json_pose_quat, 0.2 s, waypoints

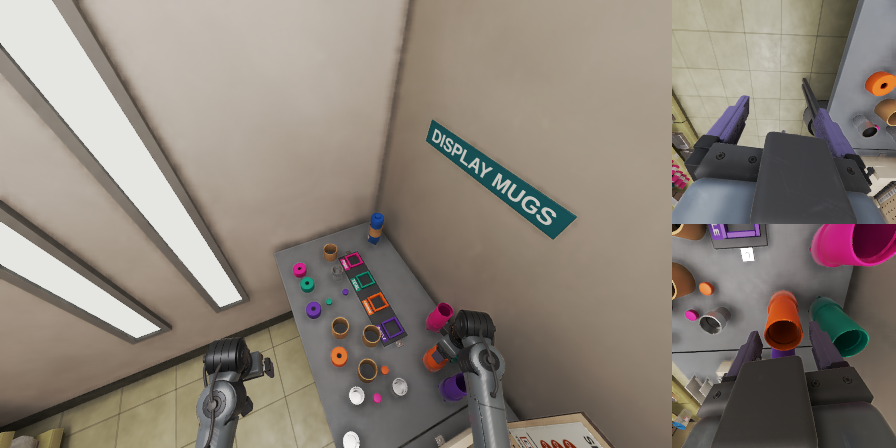R 361 -399 975, 0 0 -100, 28 -96 0, 68. L 432 167 1009, 0 0 -100, 0 -100 0, 94. Base. Head -15 48. Camera 236 -20 1798, 64 -17 -75, -25 -97 0
{"right": {"position": [0.361, -0.399, 0.975], "rotation": [0.000, 0.990, 0.141, 0.000], "gripper": 0.068}, "left": {"position": [0.432, 0.167, 1.009], "rotation": [0.000, -1.000, 0.000, 0.000], "gripper": 0.094}, "base": [0.000, 0.000, 0.000], "head": [-0.257, 0.841]}

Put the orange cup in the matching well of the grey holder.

{"right": {"position": [0.362, -0.397, 0.947], "rotation": [0.001, 0.990, 0.141, 0.000]}, "left": {"position": [0.432, 0.167, 1.010]}, "base": [0.000, 0.000, -0.001]}
